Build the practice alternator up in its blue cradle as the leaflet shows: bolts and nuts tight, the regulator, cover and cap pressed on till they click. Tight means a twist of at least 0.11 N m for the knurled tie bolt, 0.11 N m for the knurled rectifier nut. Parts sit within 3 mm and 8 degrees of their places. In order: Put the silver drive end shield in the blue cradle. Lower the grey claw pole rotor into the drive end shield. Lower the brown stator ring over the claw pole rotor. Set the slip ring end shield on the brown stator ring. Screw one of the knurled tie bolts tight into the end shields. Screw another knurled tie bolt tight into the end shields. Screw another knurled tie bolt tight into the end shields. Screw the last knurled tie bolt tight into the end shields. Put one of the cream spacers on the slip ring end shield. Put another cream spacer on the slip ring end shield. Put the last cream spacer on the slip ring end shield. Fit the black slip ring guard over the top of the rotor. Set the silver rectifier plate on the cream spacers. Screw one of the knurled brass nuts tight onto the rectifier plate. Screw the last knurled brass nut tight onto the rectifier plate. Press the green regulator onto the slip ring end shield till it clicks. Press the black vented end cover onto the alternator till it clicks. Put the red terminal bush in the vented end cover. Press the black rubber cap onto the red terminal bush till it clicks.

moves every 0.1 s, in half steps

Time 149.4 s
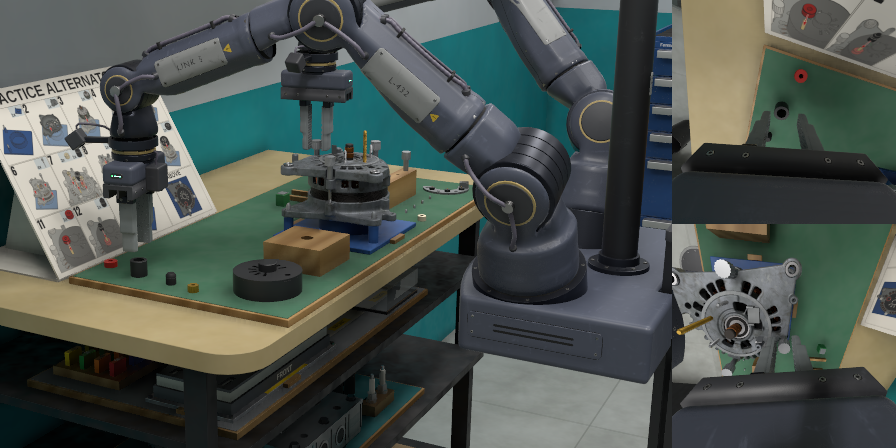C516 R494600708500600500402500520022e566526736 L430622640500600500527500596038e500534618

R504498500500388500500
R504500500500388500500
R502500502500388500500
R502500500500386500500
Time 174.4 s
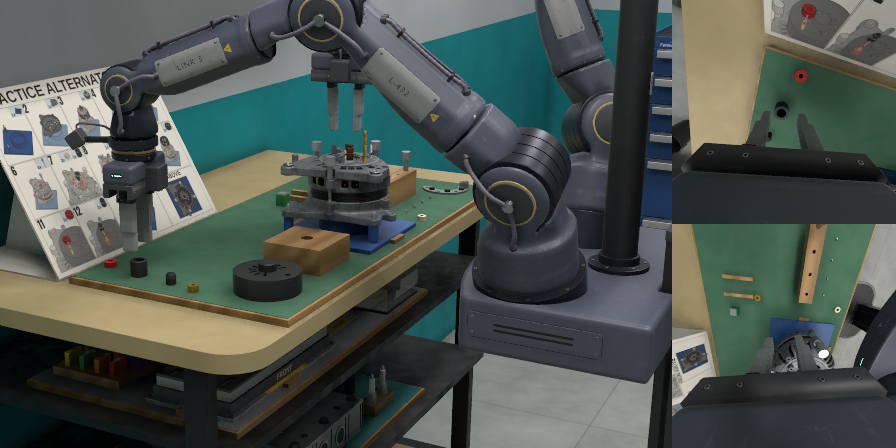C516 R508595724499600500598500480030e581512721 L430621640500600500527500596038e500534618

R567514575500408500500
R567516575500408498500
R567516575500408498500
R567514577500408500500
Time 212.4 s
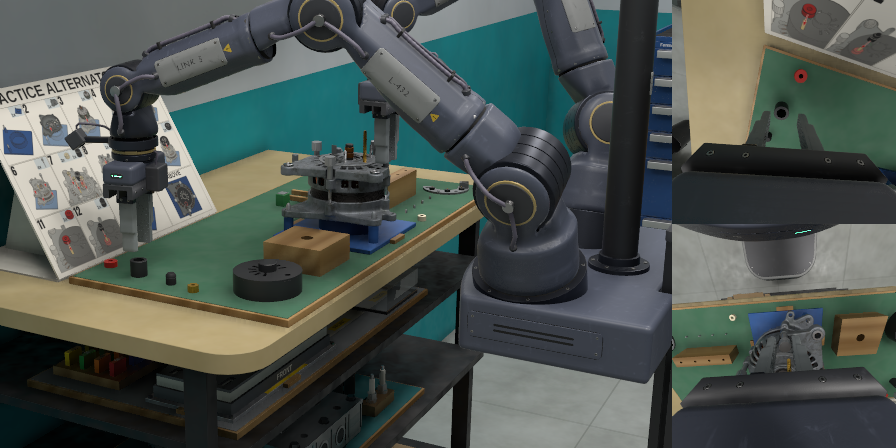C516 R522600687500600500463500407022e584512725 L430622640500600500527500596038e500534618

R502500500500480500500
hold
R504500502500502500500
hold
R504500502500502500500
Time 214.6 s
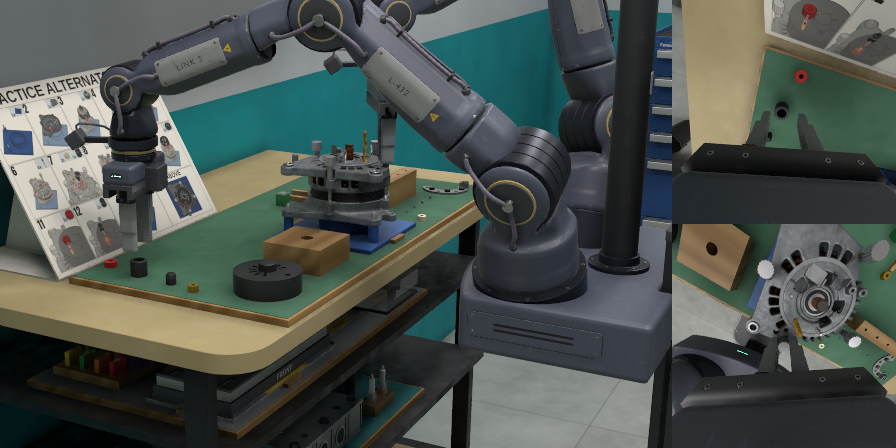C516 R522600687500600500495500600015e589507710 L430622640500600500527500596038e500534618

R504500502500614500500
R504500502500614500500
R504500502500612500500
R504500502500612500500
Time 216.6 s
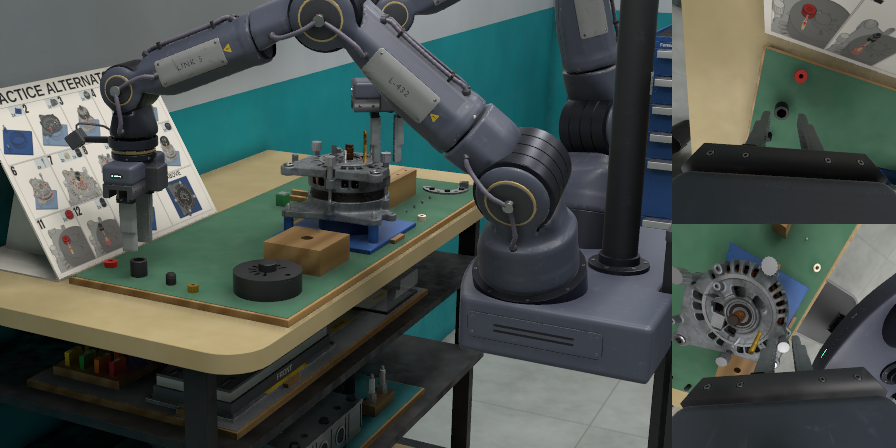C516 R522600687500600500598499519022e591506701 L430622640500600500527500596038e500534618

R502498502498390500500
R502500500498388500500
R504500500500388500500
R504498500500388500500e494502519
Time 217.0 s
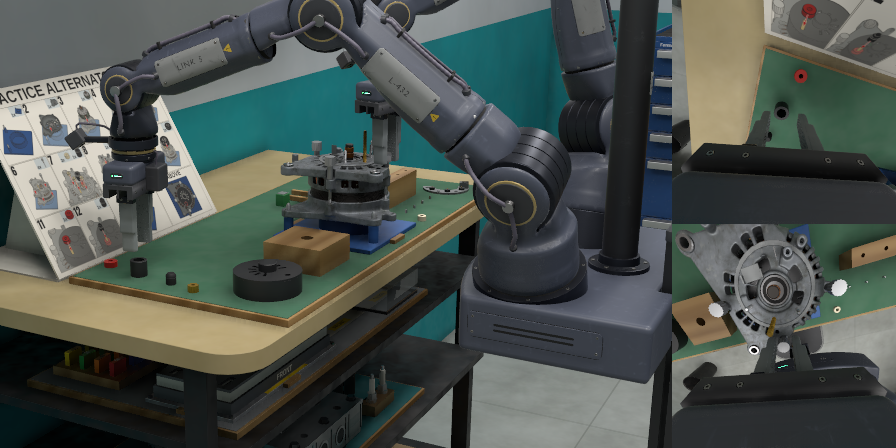C516 R522600687500600500552500585022e589507707 L430622640500600500527500596038e500534618

R502498500500388500500
R502500500500388500500
R502500502500388500500
R502498502500388500500
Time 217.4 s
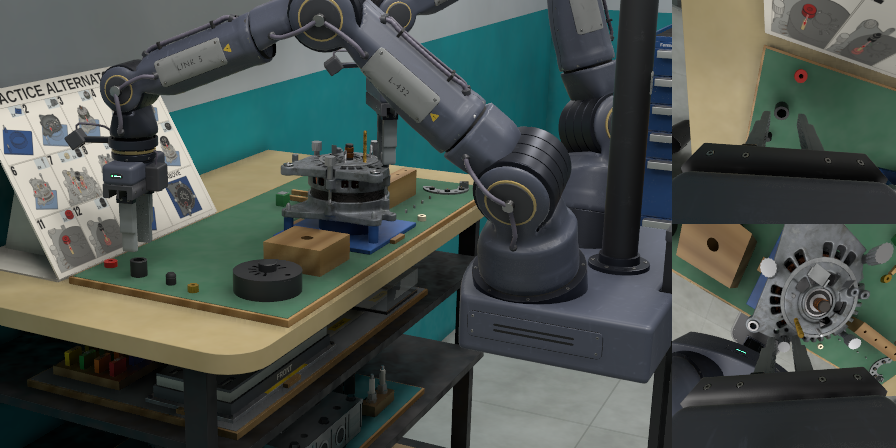C516 R522600687500600500471500596022e588508712 L430622640500600500527500596038e500534618

R502498500500390500500
R502498500500388500500
R504500502500390500500
R504500502500390500500
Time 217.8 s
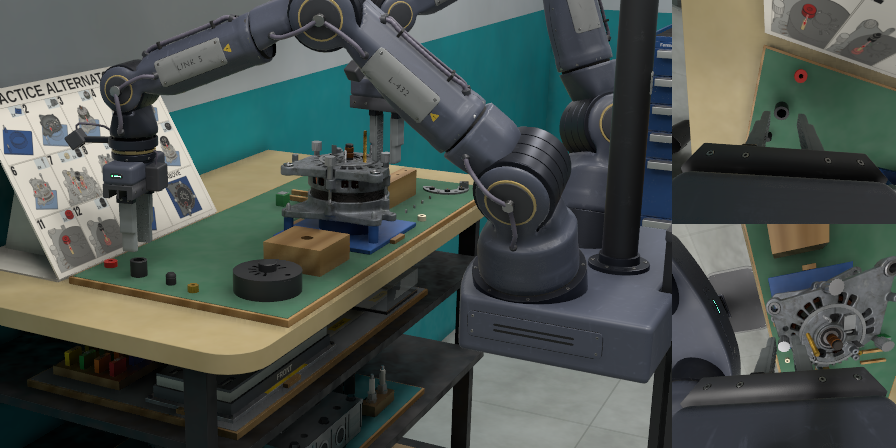C516 R522600687500600500410500544022e587509717 L430622640500600500527500596038e500534618

R502500500500386500500
R502498500500388500500
R502498500500388500500e494506515
R502500500500388500500
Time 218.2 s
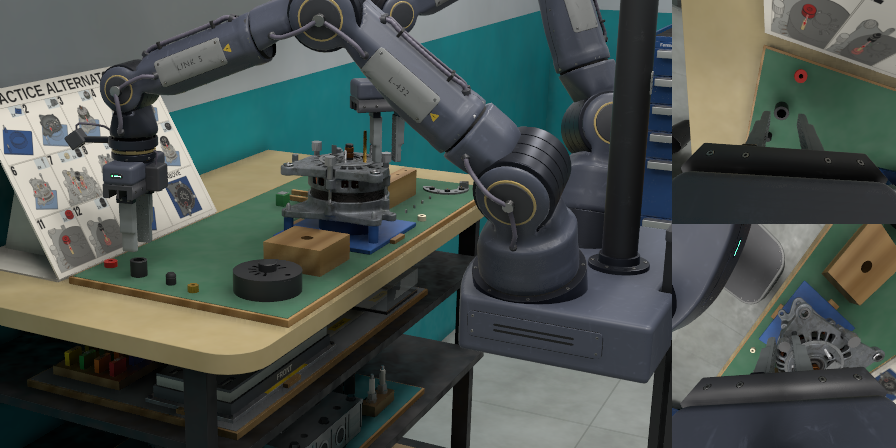C516 R522600687500600500407500462022e586510721 L430622640500600500527500596038e500534618

R502500500500390500500
R502498502498390500500
R502498500498396500478
R502500500500438500500
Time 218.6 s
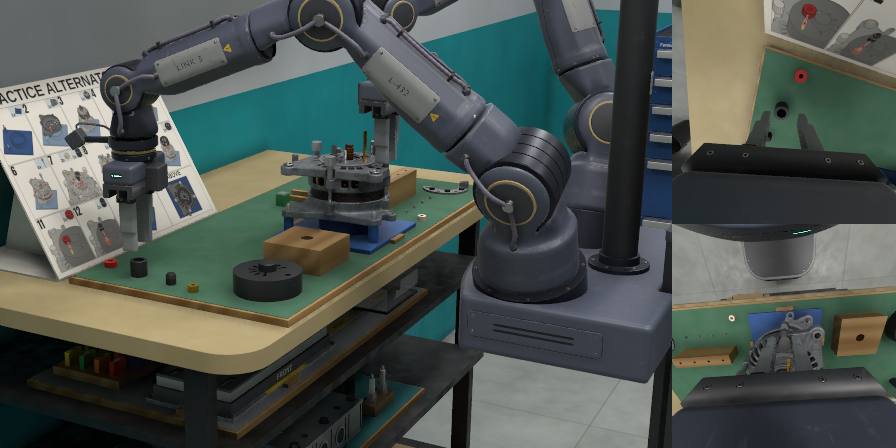C516 R522600687500600500463500407022e584512725 L430621640500600500527500596038e500534618

hold
hold
R504498502500502500500
hold
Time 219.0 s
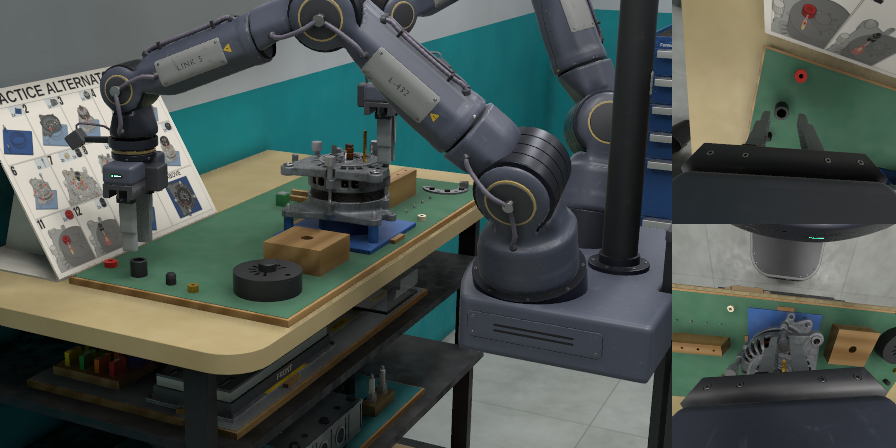C516 R522600687500600500472500404015e584512726 L430622640500600500527500596038e500534618

hold
hold
hold
R504498502500546500500
R504500502500592500500
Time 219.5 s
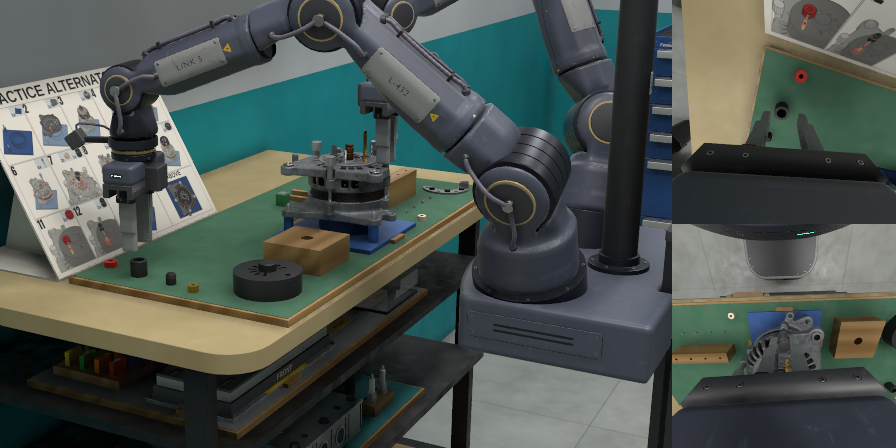C516 R522600687500600500450500413015e584512725 L430622640500600500527500596038e500534618

R504500502500610500500
R504500502500612500500
R504500502500612500500
R504500502500614500500
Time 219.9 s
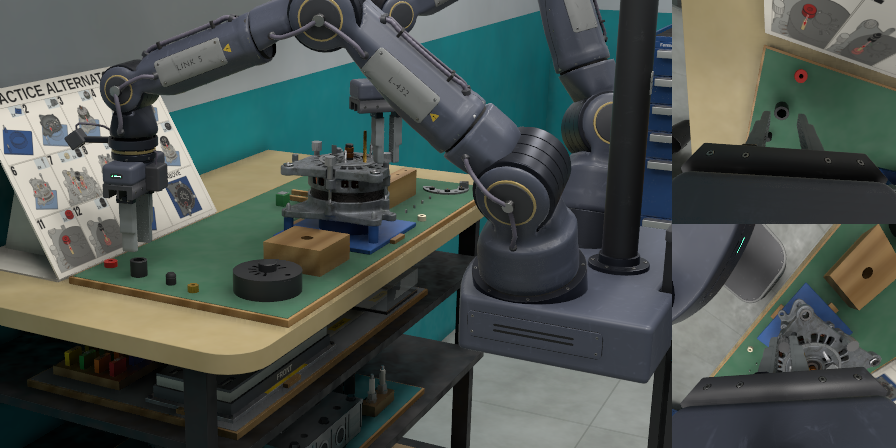C516 R522600687500600500403500477015e585510721 L430622640500600500527500596038e500534618

R504500502500614500500
R504500502500612500500
R504500502500610500500
R504500502500614500500e507492471
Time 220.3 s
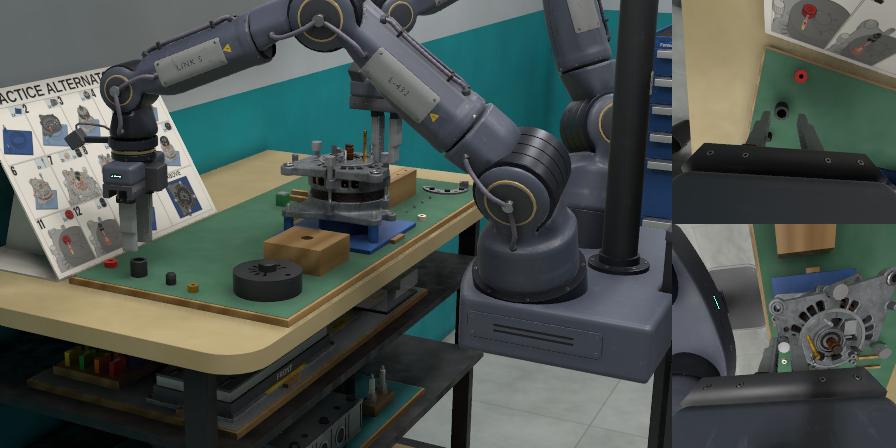C516 R522600687500600500417500556015e587509717 L430622640500600500527500596038e500534618

R504500502500614500500
R504500502500612500500
R504500502500612500500
R504500502500610500500
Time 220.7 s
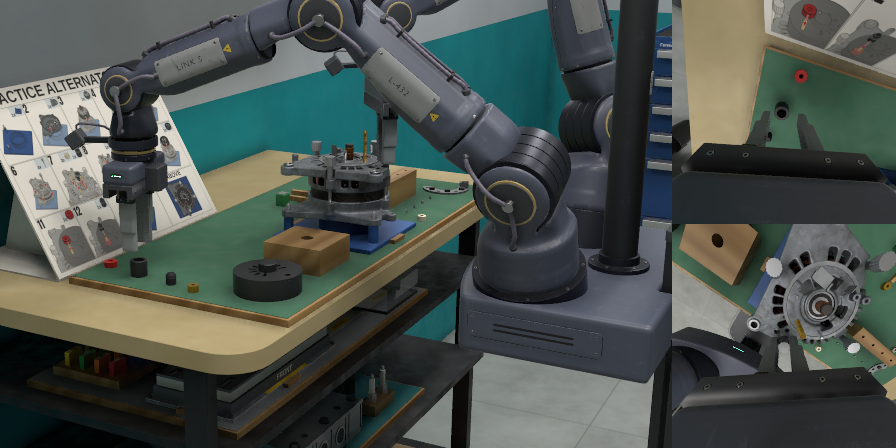C516 R522600687500600500486500599015e589507711 L430622640500600500527500596038e500534618

R504500502500610500500
R504500502500612500500
R504500502500614500500
R504500502500610500500
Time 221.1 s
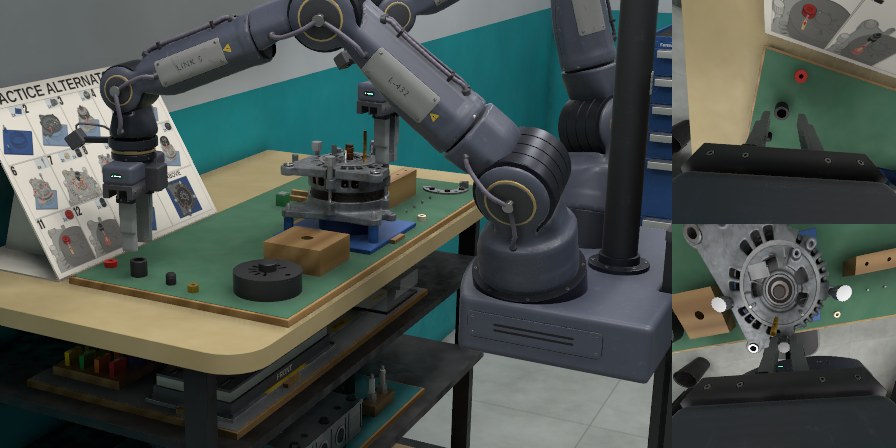C516 R522600687500600500562500579015e590507707 L430622640500600500527500596038e500534618

R504500502500612500500
R504500502500614500500
R504500502500614500500e504498463
R504500502500614500500
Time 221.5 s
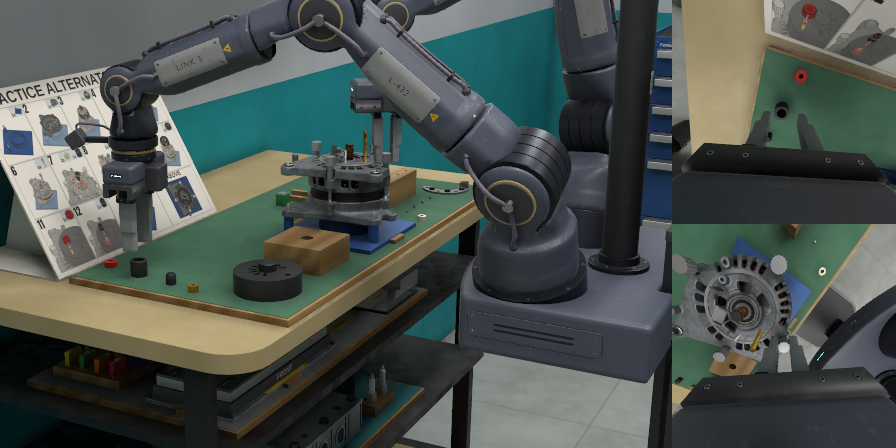C516 R522600687500600500600500507015e591506700 L430622640500600500527500596038e500534618

R504500502500614500500
R504500502500612500500
R504500502500610500500
R504500502500606500514
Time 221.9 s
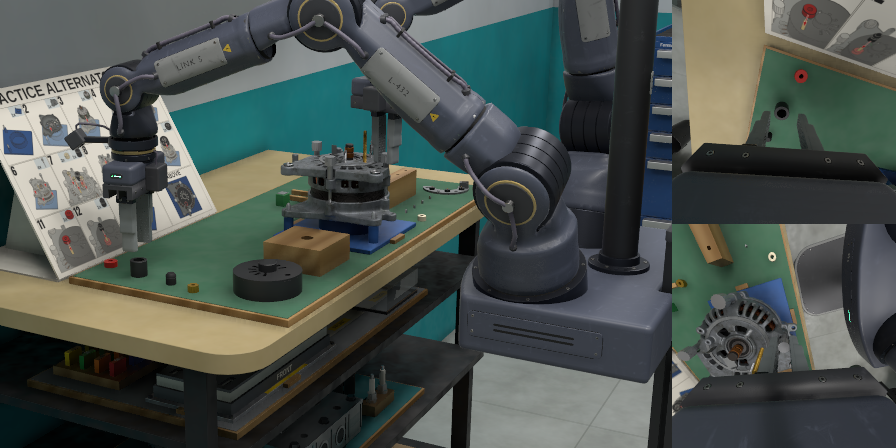C516 R522601687500600500572500431015e592506693 L430622640500600500527500596038e500534618

R504500502500568500507
R504498502500520500500
R504498502500460500500
R504498502500412500500
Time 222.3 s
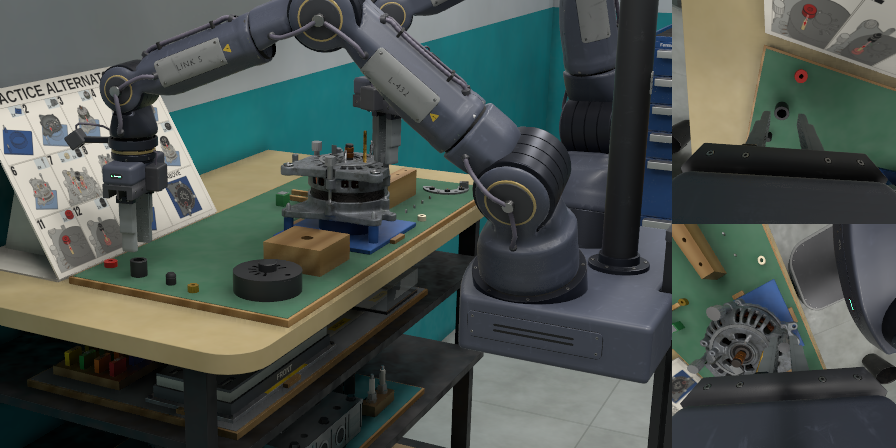C516 R522601687500600500574500432015e592506691 L430622640500600500527500596038e500534619

R504498502500392500500
R504498502500388500500
R502498500500386500500
R502498500500388500500
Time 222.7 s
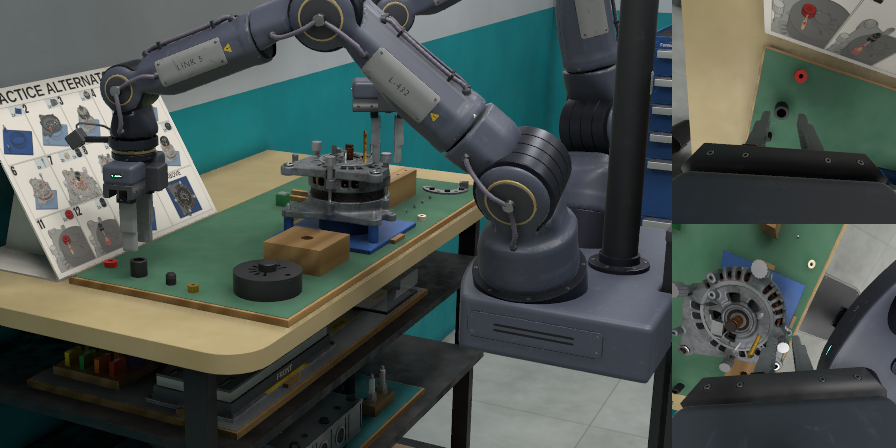C516 R522600687500600500600500509022e591506699 L430621640500600500527500596038e500534618

R502498500500388500500
R502500500500388500500
R502500500500388500500
R502498502500388500500
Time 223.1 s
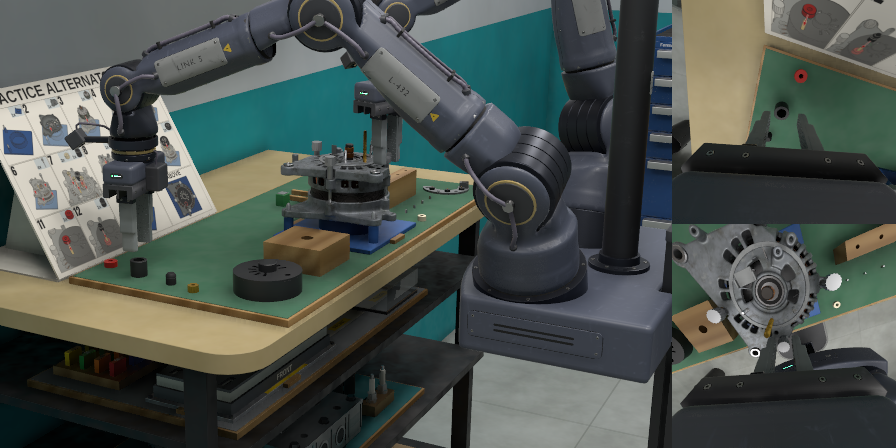C516 R522601687500600500560500580022e590506706 L430622640500600500527500596038e500534618

R502498502500390500500
R502500500500390500500
R502500500500390500500e494504517
R502498500500388500500
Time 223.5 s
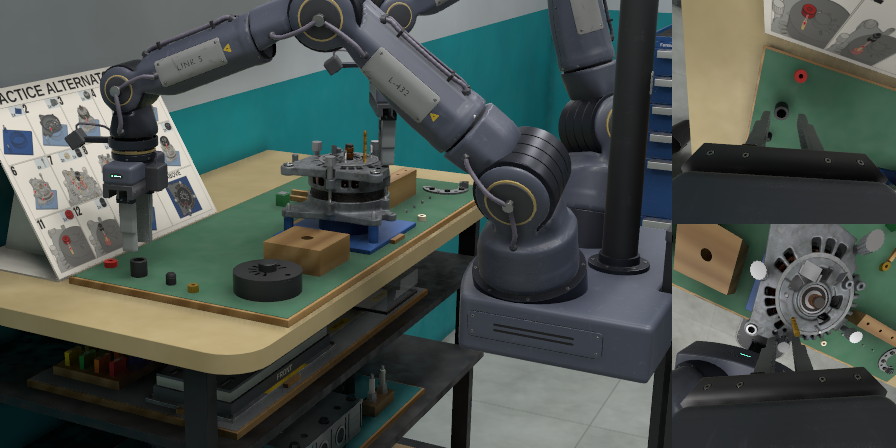C516 R522601687500600500482500598022e589507711 L430622640500600500527500596038e500534618

R504498500500388500500
R502498502500388500500
R502500502500388500500
R502500500500388500500
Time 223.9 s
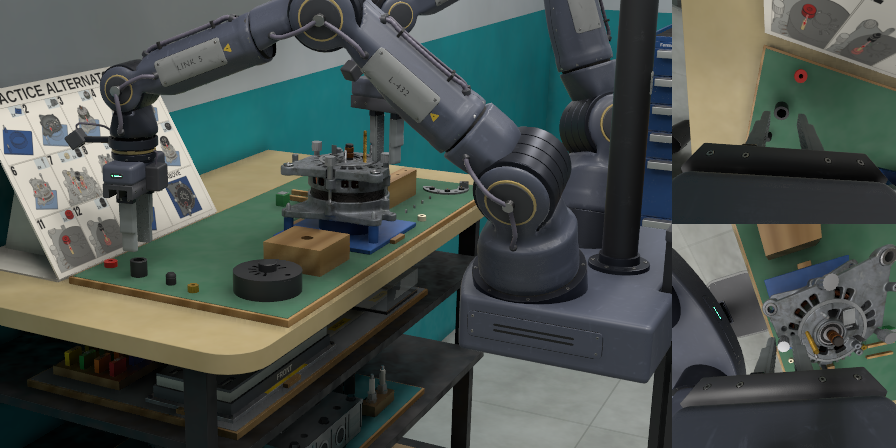C516 R522600687500600500415500553022e587508716 L430622640500600500527500596038e500534618

R504500500500390500500
R502498500500388500500
R502498502500390500500
R502498500500388500500
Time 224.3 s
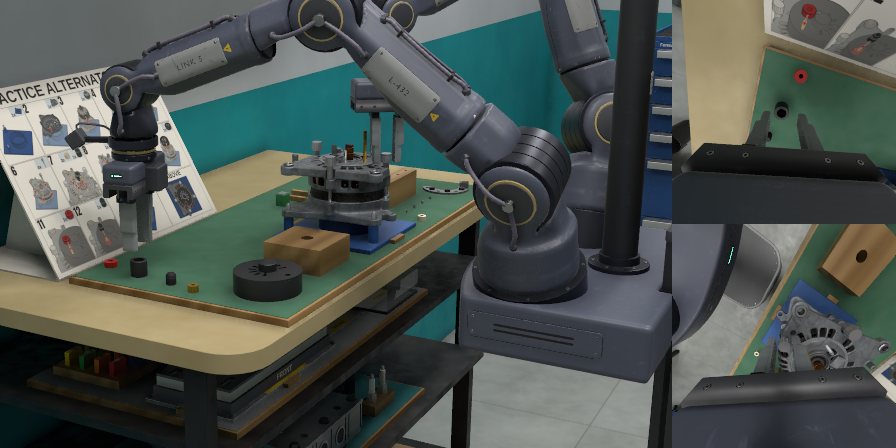C516 R522600687500600500404500472022e586510720 L430622640500600500527500596038e500534618

R504500500500388500500
R502500500500388500500
R502500500500388500500e494508515
R502498500500398500478
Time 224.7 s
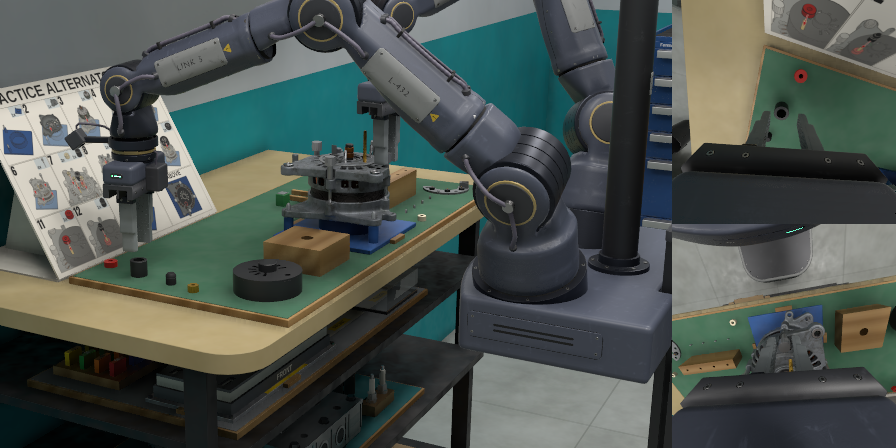C516 R522601687500600500456500410022e584512724 L430622640500600500527500596038e500534618

R504498500500438500500
R502500502500482500500
hold
hold
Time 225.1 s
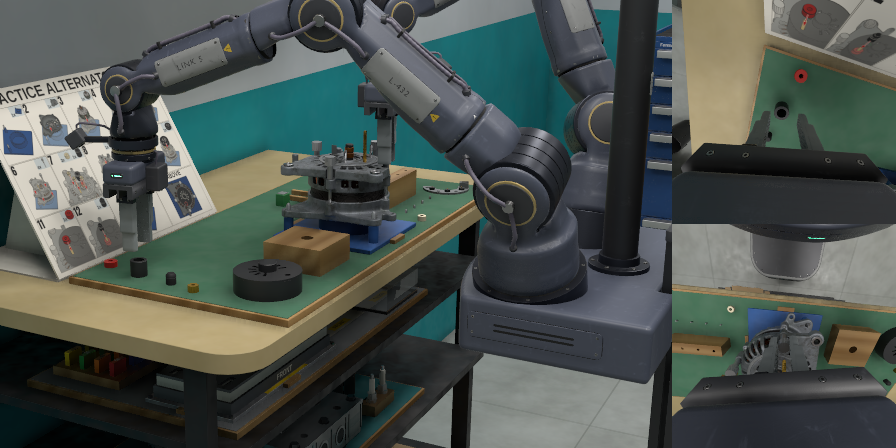C516 R522600687500600500471500404015e584512725 L430621640500600500527500596038e500534618

hold
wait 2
R502500502500544500500
R502500502500590500500
R502500502500608500500
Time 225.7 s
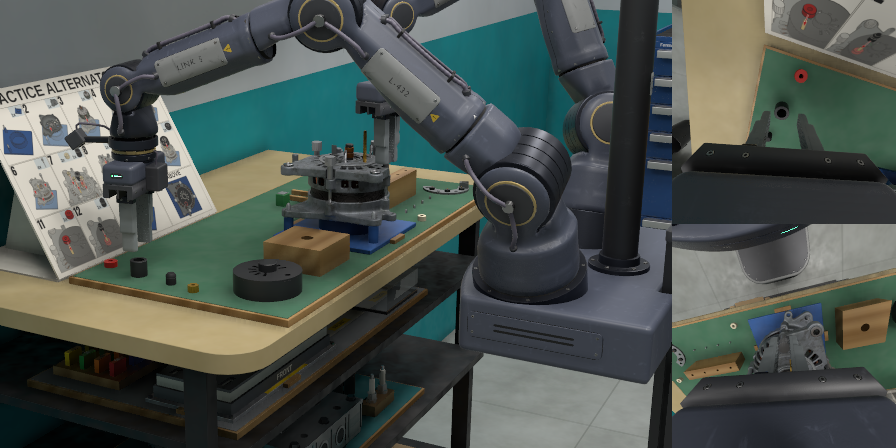C516 R522600687500600500435500424015e584512724 L430622640500600500527500596038e500534618

R502500502500606500500
R502500502500608500500
R504500502500610500500
R504500502500608500500
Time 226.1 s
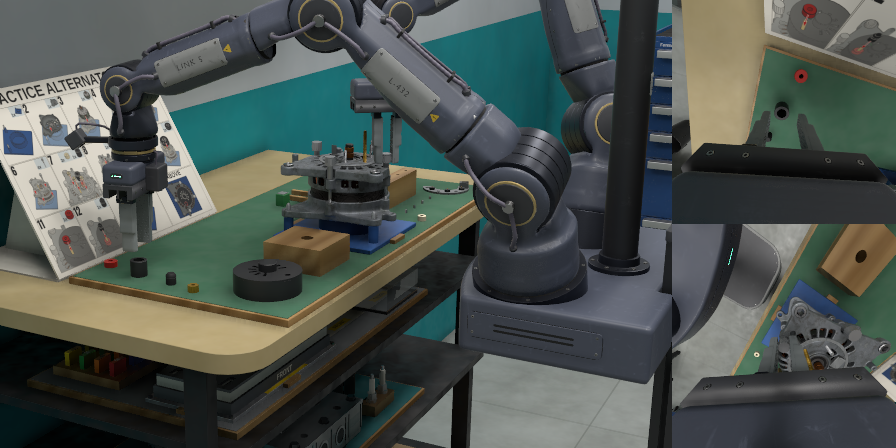C516 R522601687500600500400500494015e586510720 L430622640500600500527500596038e500534618

R504500502502610500500
R504500502502610500500
R504500502500606500500
R504500502500608500500
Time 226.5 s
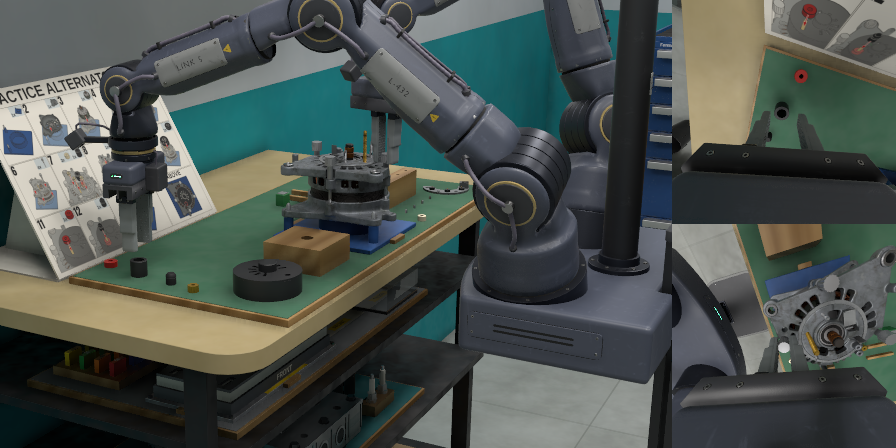C516 R522601687500600500427500568015e587509716 L430622640500600500527500596038e500534618

R504500502500608500500
R504500502500608500500e505492473
R502498500500490500500
R502498500
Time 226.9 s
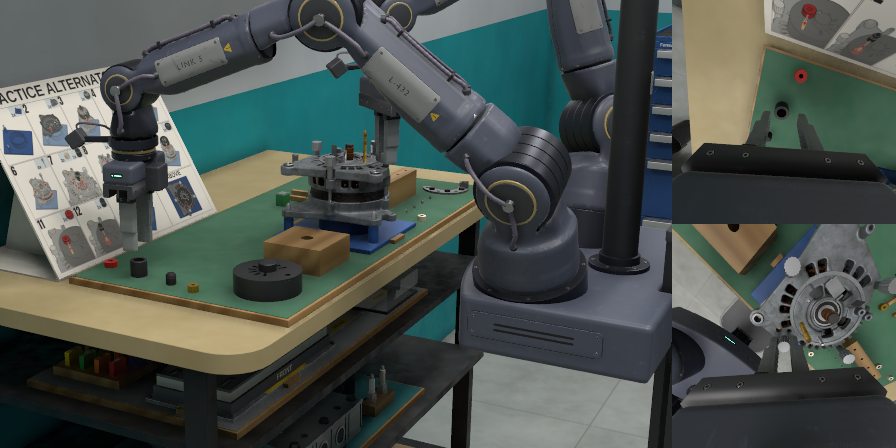C516 R522601687500600500448500585015e588508712 L430621640500600500527500596038e500534619

hold
hold
hold
R502498500500544500500
R502498500500584500515
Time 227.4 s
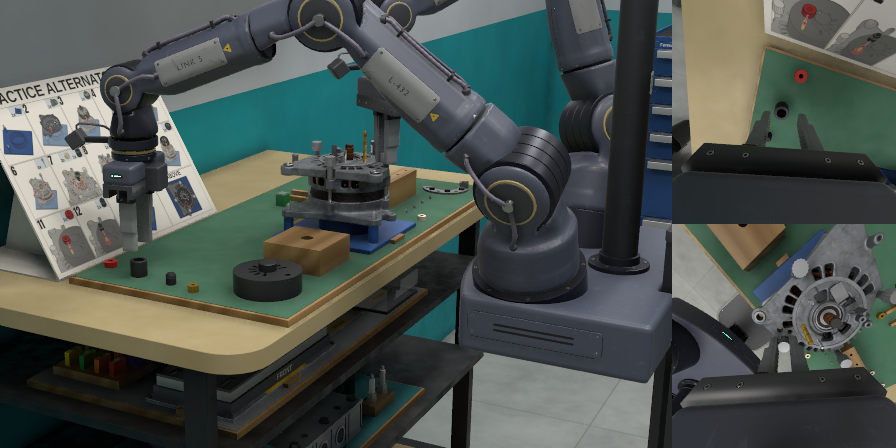C516 R522601687500600500457500590015e588508713 L430622640500600500527500596038e500534618

R502498500500568502507
R502498500500528502500
hold
R502500502500502500500
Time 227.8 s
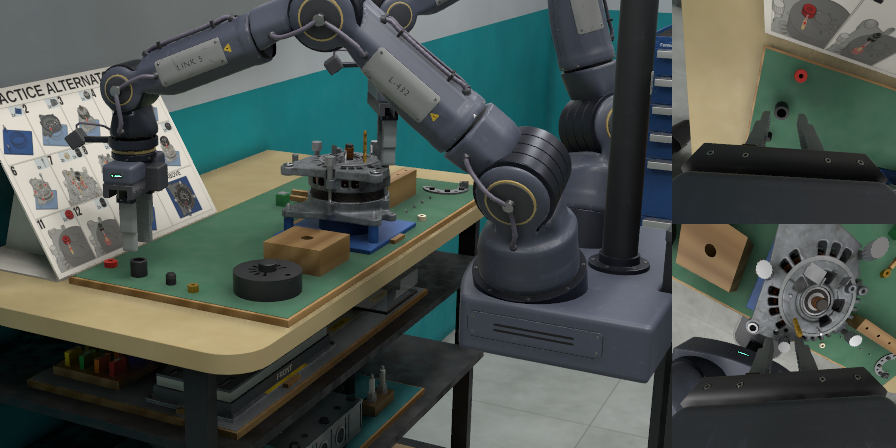C516 R522600687499600500487500599030e589507711 L430621640500600500527500596038e500534618

hold
hold
hold
hold
R504474500
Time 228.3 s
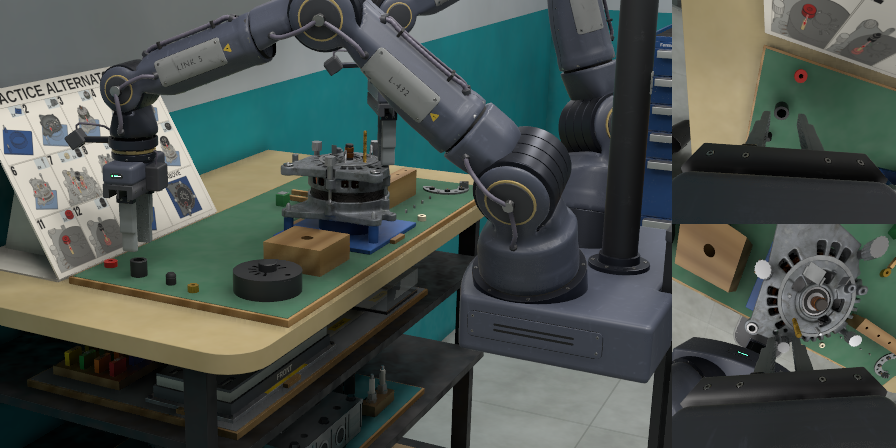C516 R522600687500600500487500599022e588507711 L430622640500600500527500596038e500534618

R507452507500500500507
R524462535
R542490564
R551526574
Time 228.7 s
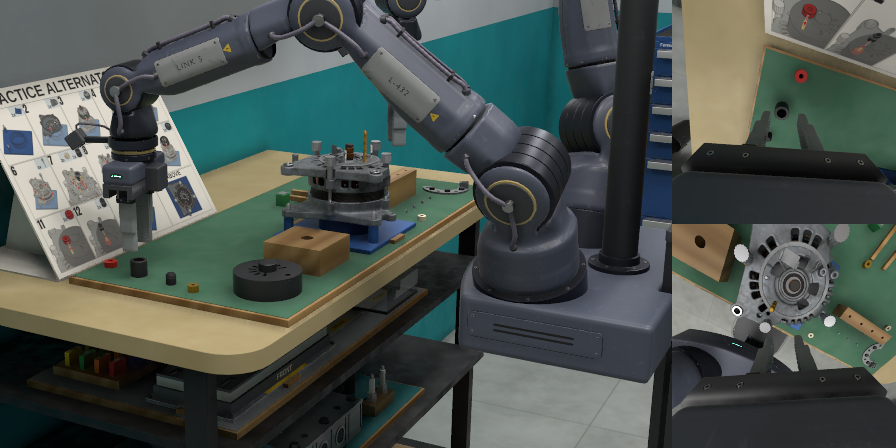C516 R528595696499600500487500599029e596506715 L430621640500600500527500596038e500534618

R546556569
R542576562
R537582556
R534580548
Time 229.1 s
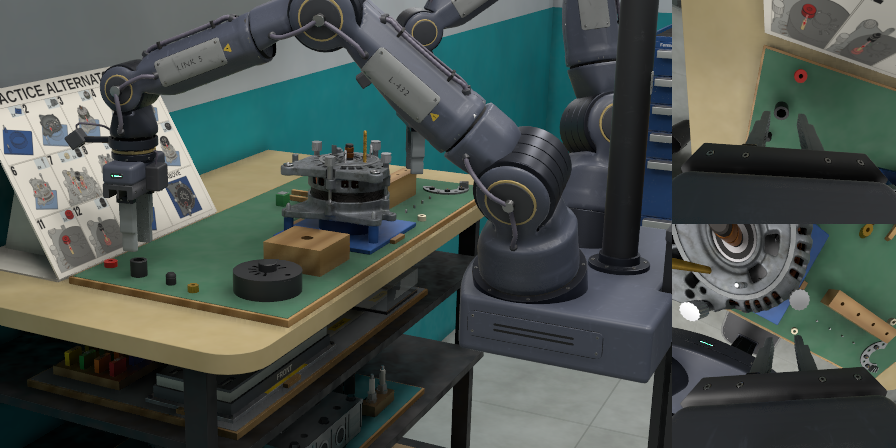C516 R536611709500600500487500599029e599507720 L430621640500600500527500596038e500534618

R529576543
R519558526
R511542511
R506522503
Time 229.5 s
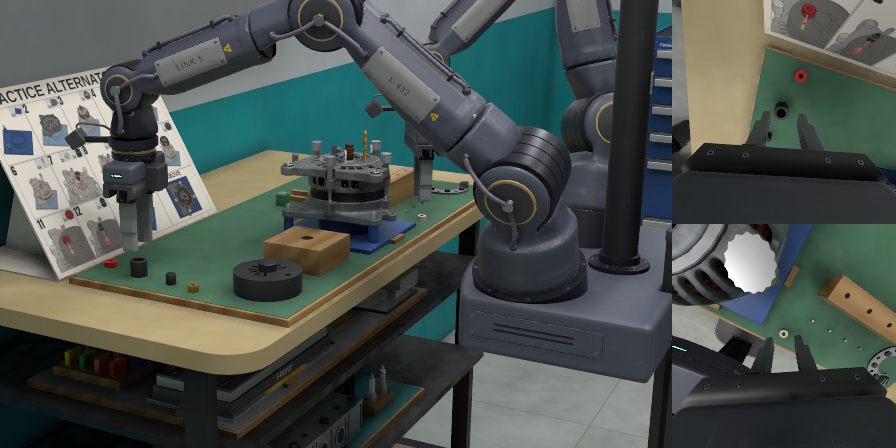C516 R539623714500600500487500599029e594508721 L430622640500600500527500596038e500534618

hold
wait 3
R500498500
hold
hold
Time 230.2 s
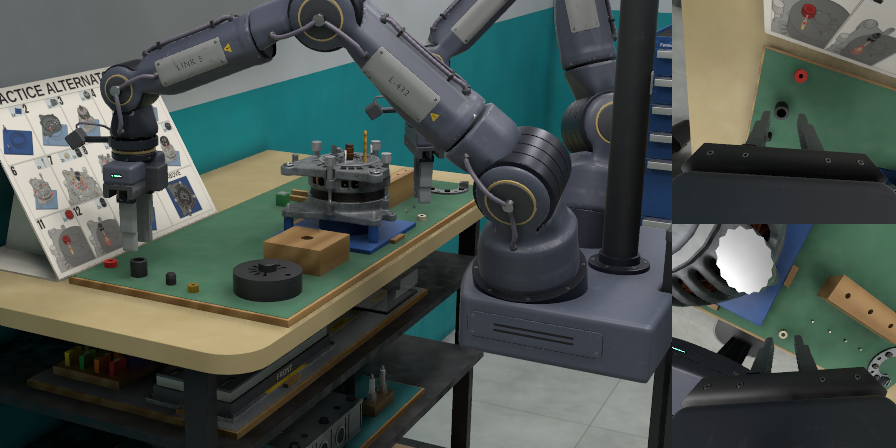C516 R539623714500600500487500599029e593508721 L430621640500600500527500596038e500534618

hold
R502516498
R502530498
R502532500
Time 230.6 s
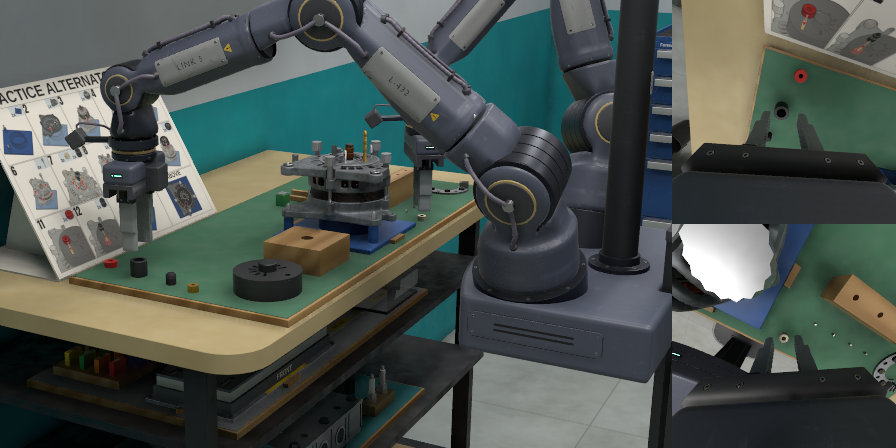C516 R539628714500600500487500599029e590509721 L430622640500600500527500596038e500534618

R502524500
R504520500
R502516500
R502508500
